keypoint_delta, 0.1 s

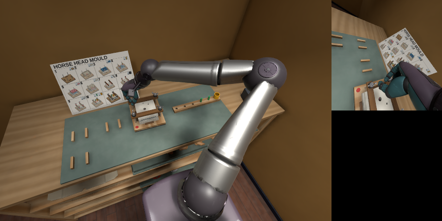R -159 546 492, 1 100 1, -90 1 44, 0, tips 30 39 122, 16 61 125, 7 44 75, -10 40 66, -22 39 60. Base. Camera 751, 0 78 62, 100 0 0

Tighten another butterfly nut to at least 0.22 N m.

R534504544507500506488500492t486492503i499502500m500500500r500500501l500500501 B500500500
